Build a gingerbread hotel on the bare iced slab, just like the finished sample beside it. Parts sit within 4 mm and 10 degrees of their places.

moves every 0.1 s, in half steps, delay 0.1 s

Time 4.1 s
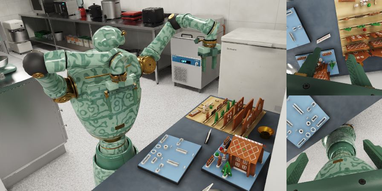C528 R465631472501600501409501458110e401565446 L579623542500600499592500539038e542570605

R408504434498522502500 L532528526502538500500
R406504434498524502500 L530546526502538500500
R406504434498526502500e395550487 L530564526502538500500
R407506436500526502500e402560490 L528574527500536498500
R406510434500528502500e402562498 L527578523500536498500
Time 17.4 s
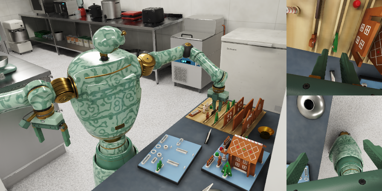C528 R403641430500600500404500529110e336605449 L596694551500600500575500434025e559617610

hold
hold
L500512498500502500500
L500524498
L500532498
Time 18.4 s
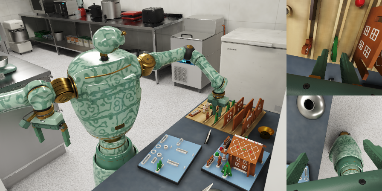C528 R403641430500600500404500529110e336605449 L596703551500600500574500433025e561619607

hold
L498498500500500500497
hold
L500500500500500500497
L500500502500500500497
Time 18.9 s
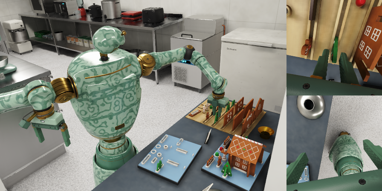C528 R403641430500600500404500529110e336605449 L596704551500600500574500433022e561619607

L500500500500500500497
L500498500500500500497
L500498500500500500497
L500498502500500498497
L498500500500500498497
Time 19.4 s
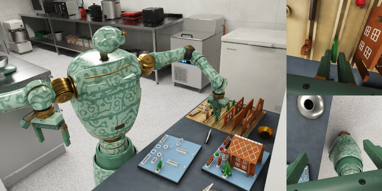C528 R403641430500600500404500529110e336605449 L596704551500600500574500433014e561619607

L498500500500500500497
L500500500500500500497
hold
L500498500500500500497
hold
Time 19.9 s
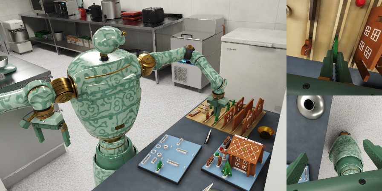C528 R403641430500600500404500529110e336605449 L596704551501600500574499433007e561619607

hold
L500500500500500500506
hold
hold
hold
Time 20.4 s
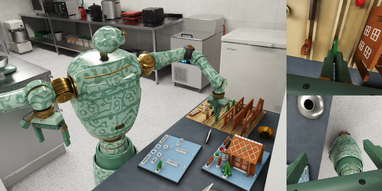C528 R403641430500600500404500529110e336605449 L596704551501600500574500433005e561619607

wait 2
L500482502
L498464498500498500500
L490446482498492502500
L479438459497484507500
L468446435496474509500
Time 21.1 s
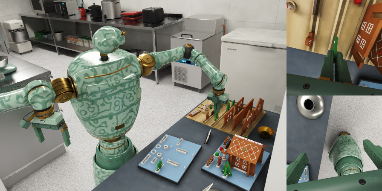C528 R403641430500600500404500529110e336605449 L595695549500600499577500436005e560618609

L458462417496468511500
L450470410499464513500
L446474409499464513500
L444474408500464510500
L442474410502464510500e523520434
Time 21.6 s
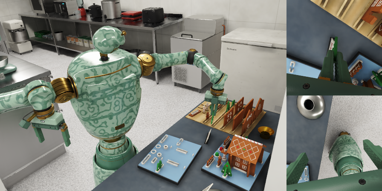C528 R404641430500600500404500529110e336605449 L583686526490599496592507463005e565623599

L438474411502464510500
L437476413504464509500
L433486416506464509500
L429492415506464507500
L427496417507464505500
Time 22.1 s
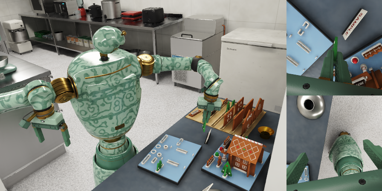C528 R403641430500600500404500529110e336605449 L565680502484599495599516496005e570628579

L424496422507462505500
L421498425509462504500
L420498429509462502500
L420496433508462498500
L417496438507462496500
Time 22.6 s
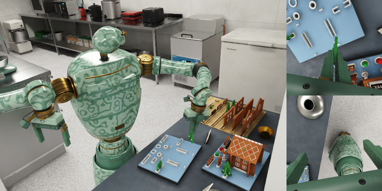C528 R404641430500600500404500529110e336605449 L544680481482598498593518531005e570630555

L419496446509464494500
L418496450509464494500
L421496453507464492500
L422498459504464491500
L423498465502464489500
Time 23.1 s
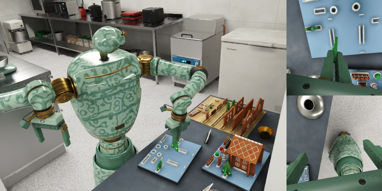C528 R403641430500600500404500529110e337605449 L524679468488599500580509559005e563626532

L426502471501464487500
L431520476501466487500
L439542480500468490500
L463554489499480494500
L487550497
